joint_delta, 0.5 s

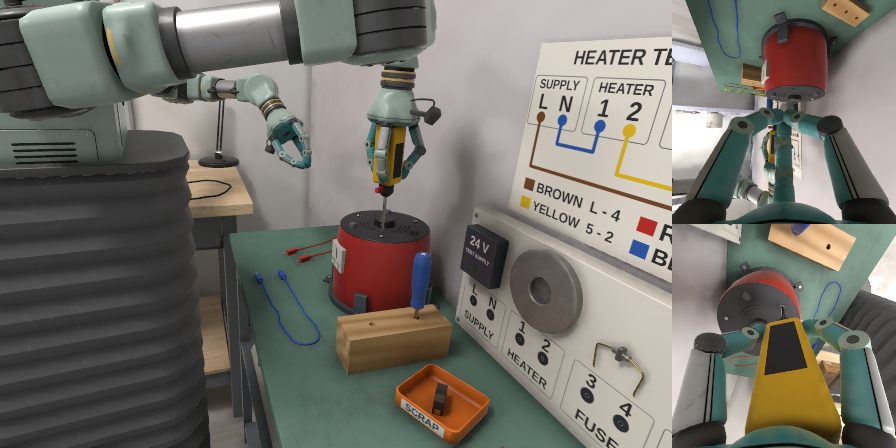R joints 101 25 -96 85 -113 109 41, 545 -116 304, -2 2 -100, -96 29 3, 40, tips 0 -30 145, 30 12 146, -18 13 145. L joints 71 63 -75 118 -94 52 82, 477 153 268, 25 -72 -64, 71 59 -39, 0, tips 0 7 146, 6 -4 147, -7 -4 147. Torso joints 465. Base. Camera 149 -770 481, 39 85 -35, 92 -40 5

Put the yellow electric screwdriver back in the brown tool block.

R519492478491521500334485t502530485i457476470m515480487 L499503501503500499500500t500496499i495503497m504502498 B500500500
